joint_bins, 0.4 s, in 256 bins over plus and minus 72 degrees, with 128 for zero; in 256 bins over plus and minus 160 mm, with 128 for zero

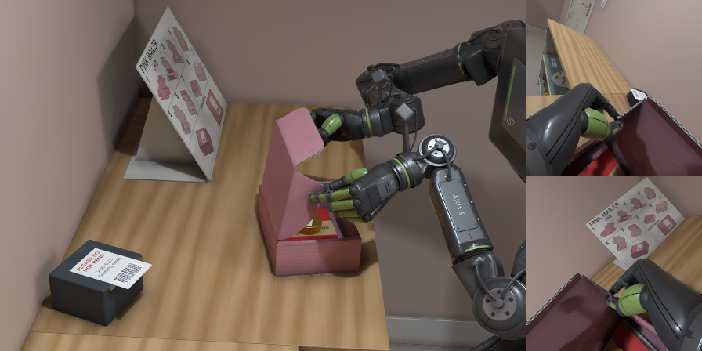R joints 54 38 -73 133 -11 -104 156, 498 -128 164, 84 41 -36, 44 -90 0, 0, tips 16 38 124, 17 52 126, 6 44 63, -10 43 56, -22 42 51. L joints 36 19 -57 128 -29 -104 136, 498 79 162, 85 -38 -37, -41 -91 0, 0, tips 16 -39 124, 17 -52 125, 6 -45 63, -10 -43 56, -22 -42 51. Torso joints 353. Base. Camera 783 1279 872, -14 -87 -48, -99 14 3

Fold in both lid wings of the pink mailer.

112 122 132 130 111 125 122 0 128 128 128 128 128 128 128 128 128 128 128 128 128 128 128 112 121 130 129 111 132 122 0 128 128 128 128 128 128 128 128 128 128 128 128 128 128 128 127 128 128 128
